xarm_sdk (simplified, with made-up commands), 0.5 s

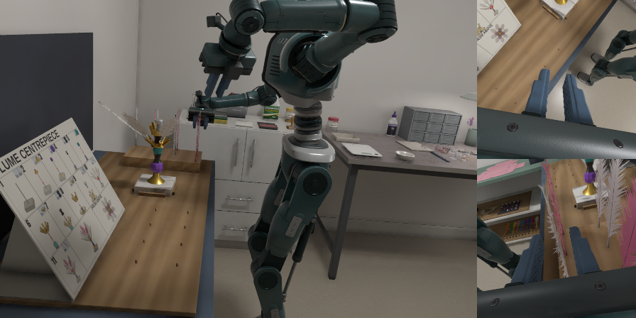R 375 -192 164, 0 97 -26, 100 0 0, 32. L 325 490 408, 24 -51 -83, -90 -44 1, 18. Base. Camera 318 1445 548, -7 -95 -30, -99 4 11
right.set_servo_cartesian([375.2, -192.1, 164.5, 179.8, -75.2, 90.1])
right.set_gripper_position(250)
left.set_servo_cartesian([324.7, 490.0, 408.3, 179.5, -34.2, -63.5])
left.set_gripper_position(140)
base.move(0.0, 0.0, 0.0)

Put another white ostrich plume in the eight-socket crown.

right.set_servo_cartesian([375.7, -183.6, 158.3, 179.5, -75.1, 90.4])
right.set_gripper_position(3)
left.set_servo_cartesian([324.6, 489.9, 408.3, 179.5, -34.2, -63.5])
